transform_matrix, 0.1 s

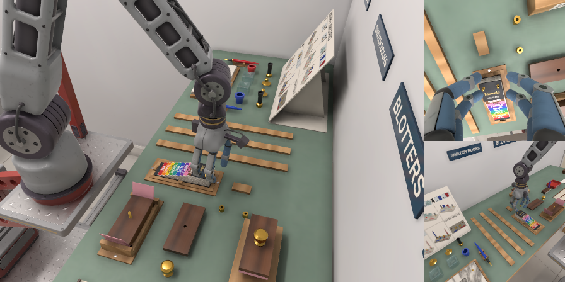R 679 117 921, -1 1 -100, -20 -98 -1, 43, tips 18 -29 146, 18 29 147, -18 29 146, -18 -29 146. Base. Camera 845 -433 1498, -22 73 -65, 96 29 0
matrix: 0.980 -0.201 -0.008 0.679 -0.201 -0.980 0.010 0.117 -0.010 -0.009 -1.000 0.921; gripper: 0.043; thumb: 0.018 -0.029 0.146; index: 0.018 0.029 0.147; middle: -0.018 0.029 0.146; ring: -0.018 -0.029 0.146
base: 0.000 0.000 0.000

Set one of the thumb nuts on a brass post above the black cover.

matrix: 0.865 -0.501 -0.033 0.726 -0.500 -0.866 0.025 0.090 -0.042 -0.005 -0.999 0.920; thumb: 0.018 -0.030 0.146; middle: -0.018 0.030 0.146; ring: -0.018 -0.029 0.147
